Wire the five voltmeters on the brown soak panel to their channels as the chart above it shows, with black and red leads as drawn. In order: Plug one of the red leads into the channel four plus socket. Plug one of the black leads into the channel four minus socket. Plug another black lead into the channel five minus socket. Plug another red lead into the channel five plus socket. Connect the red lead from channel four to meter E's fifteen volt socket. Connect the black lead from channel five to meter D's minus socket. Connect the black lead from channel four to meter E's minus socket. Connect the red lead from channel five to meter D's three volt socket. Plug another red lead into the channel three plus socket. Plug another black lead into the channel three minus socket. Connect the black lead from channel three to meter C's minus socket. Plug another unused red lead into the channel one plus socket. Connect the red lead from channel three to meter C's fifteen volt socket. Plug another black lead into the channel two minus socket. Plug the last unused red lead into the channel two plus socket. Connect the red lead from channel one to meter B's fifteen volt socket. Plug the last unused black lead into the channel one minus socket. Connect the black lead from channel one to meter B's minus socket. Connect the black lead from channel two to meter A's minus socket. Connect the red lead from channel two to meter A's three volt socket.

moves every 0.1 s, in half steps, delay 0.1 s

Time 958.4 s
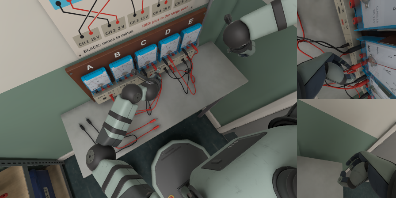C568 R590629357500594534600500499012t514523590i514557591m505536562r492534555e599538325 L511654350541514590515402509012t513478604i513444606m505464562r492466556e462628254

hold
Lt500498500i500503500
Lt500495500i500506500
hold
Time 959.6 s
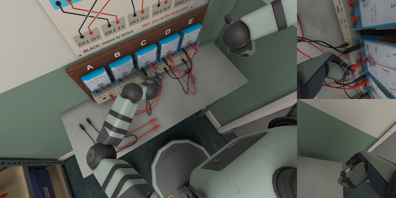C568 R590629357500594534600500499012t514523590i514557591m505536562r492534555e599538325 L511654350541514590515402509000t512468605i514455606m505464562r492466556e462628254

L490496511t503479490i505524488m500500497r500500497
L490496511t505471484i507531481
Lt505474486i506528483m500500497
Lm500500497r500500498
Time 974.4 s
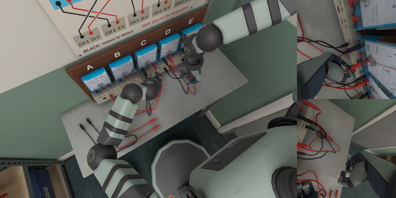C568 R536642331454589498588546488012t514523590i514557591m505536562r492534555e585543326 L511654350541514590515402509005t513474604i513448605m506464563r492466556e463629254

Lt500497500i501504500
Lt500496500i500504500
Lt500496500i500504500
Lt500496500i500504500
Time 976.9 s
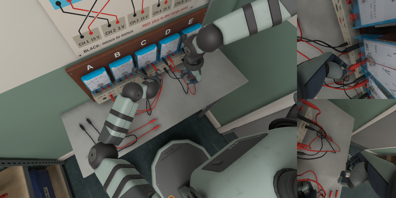C568 R536642331454589498588546488012t514523590i514557591m505536562r492534555e585543326 L512654351541515590515402509000t507457601i515462603m505462553r492464547e463628255

L486494518
L485494517
L483492518
hold
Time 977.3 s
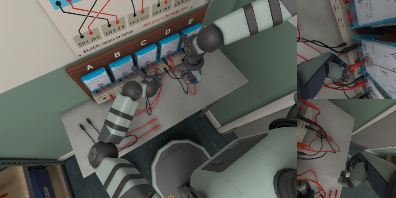C568 R537641331453589498588546488012t514523590i514557591m505536562r492534555e585543326 L511654352542515590515402509000t507457600i515462603m505462553r492464547e464628256

L483494518
hold
hold
L492494505
L500496496
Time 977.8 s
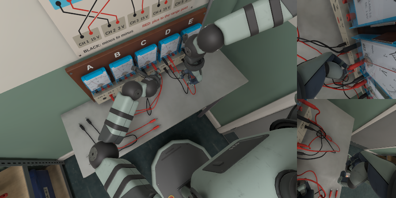C568 R537641330453588498588546488012t514523590i514557591m505536562r492534555e585543326 L511654352542515590515402509000t507456600i515462603m505462553r492464547e464628256

L505498492t507491495i503513492m500500502r500501501
L505498490t505510502i499494500m500501506r500501504
L505496490t503523505i497480503r500503506
L504498488t503526505i497478503r500502506
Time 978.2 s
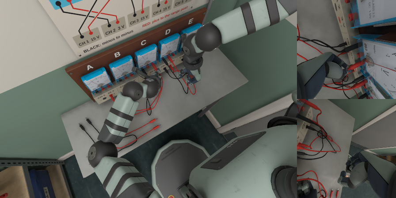C568 R536642332454589498588546488012t514523590i514557591m505536562r492534555e585543327 L512654352540514590515401509000t508455599i515463602m505462555r492465549e463628256

L500498474t505526505i497479503m500500502r500501506
L495496463t504511502i499492501m500500502r500499505e490510476
L492494450t502502500r500499504
L490492447t501497500m500500502
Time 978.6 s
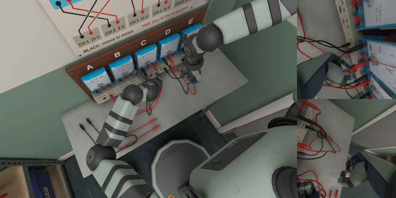C568 R536641331454589498588546488012t514523590i514557591m505536562r492534555e585543326 L511654347540514590515402509018t512482605i512441605m506463559r492467556e462629253

L494494464r500500499
Lr500500498
L503498498m500500501r500500498
hold
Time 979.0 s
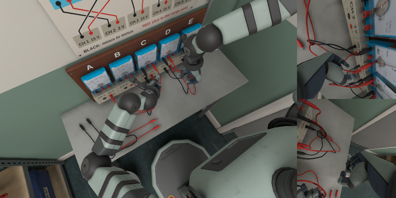C568 R536642331454589498588546488012t514523590i514557591m505536562r492534555e585543326 L510653340540514590515402509015t513480605i512441606m506463561r492466557e459629248

hold
L501498497t500501500
Lt500506501i500494501
Lt500516501i500483501
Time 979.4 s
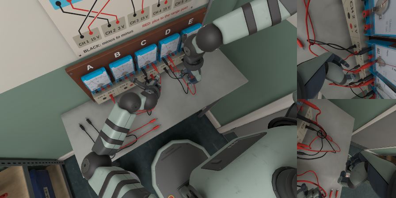C568 R536642331454589498588546488012t514523590i514557591m505536562r492534555e585543326 L510653340541514590515402509015t513480605i512441606m506463562r492466556e459629248

Lt500525500i500475499
Lt500524498i501477497
Lt500517497
Lt500508498
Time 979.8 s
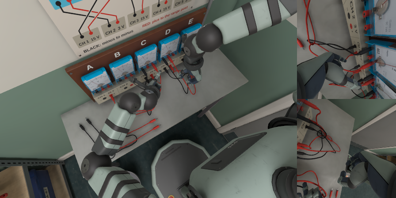C568 R536642331454589498588546488012t514523590i514557591m505536562r492534555e585543326 L510653340541514590515402509054t513505605i513415605m506463562r492466556e459629248

hold
hold
R498500497497496507500 L488502484494496502500t500499500i500505501
R495502496495490510500 L474506467488490503500t500496501i500509499
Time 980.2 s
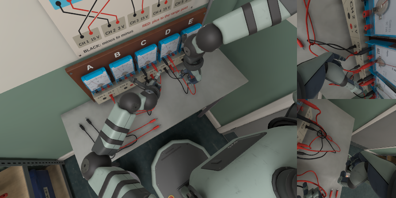C568 R536642331453588498588546488012t514523590i514557591m505536562r492534555e585543326 L510653340540515590515402509061t513511603i513412604m506463562r492466556e459629248

R492504495492486517500 L462508451479480504500t500493501i500512494e478466499
R491504496490482525500 L455510443472474504500t500491498i500511490e473444510
R491504496489482528500 L454510442468470506500t500490493i500510489e475428520
R492506495490484530500 L451510441465466508500t500489488i500509492e478420526
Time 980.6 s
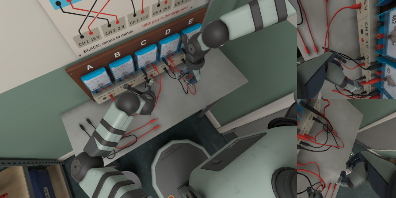C568 R534642330442580487581558494012t514523590i514557591m505536562r492534555e591545330 L501656330526530592514405527044t513501603i513427597m506463562r492466556e455623247

R492506495491486531500 L449512438462464507500t500490488i500509496e482402528
R492506495492488533500 L445514435459462507500t500490492i501510499e485390526
R491506494494490532500 L445514435458462508500t501490497i501505500e494390525
R489506493495492534500 L444512434458460508500t501489499i501505500e503404524
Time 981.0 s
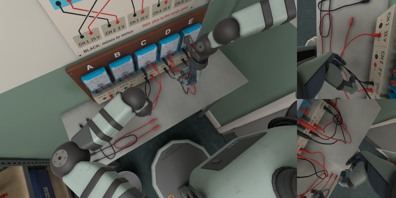C568 R531643329427564476567574497012t514523590i514557591m505536562r492534555e602550334 L489659317501555583509417555025t513488591i514439591m506463562r492466556e450603252

R489506493498494534500 L442512435458460508500t500495500i500501500e513420520
R489508493499496536500 L444514438458462508500t500496499i501507498m500501499r500500498e514436519
R487508491501500535500 L444516438458462508500t500504500i500502500m500501501r500500499e517454520
R487508491501504535500 L444518438458462508500t500501500e521462522
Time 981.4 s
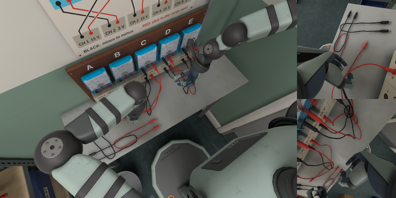C568 R528645327415544472546589498012t514523590i514557591m505536562r492534555e611557338 L476663303477576560494437578014t514480590i515444590m506463561r492466555e452586256

R487506491502508534500 L444518438458462508500t501497500r500500501e522468524
R486508490504510533500 L444518438458462508500e527472528
R485506488508514531500 L444520438458462508500t500498499i500502499e529480531
R485508488510518527500 L443522439459462507500t500493498i501508497m500500498r500500498e536488539
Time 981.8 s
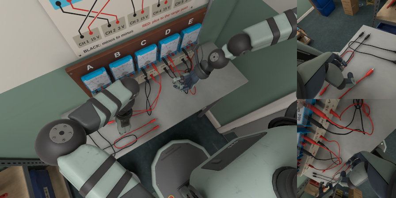C568 R525646326405523478524597498012t514523590i514557591m505536562r492534555e620567341 L464668289460588526473462589012t514479590i514444591m506464563r492466556e456579260

R486506490510520524500 L440524439459462507500t500499500i500501500m500499500r500501500e538500542
R486506490510520520500 L437526438459462507500t500500501i499497502e542522547
R489504490508518516500 L435530435458462508500r500500501e547548553
R492502491506512510500 L436534436460464508500i500498501e545568549
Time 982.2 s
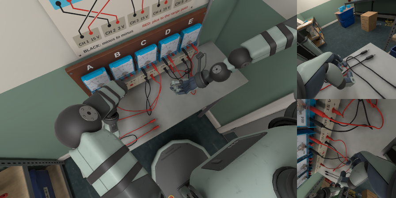C568 R522647325401508493508600503012t514523590i514557591m505536562r492534555e621575343 L450673275454588487450487586010t514477590i514445591m506463562r492467555e463579268

R496500493503506505500 L446532449471472506500e536568539
R498500497 L459528462483482503500
L479516478492492503500
hold
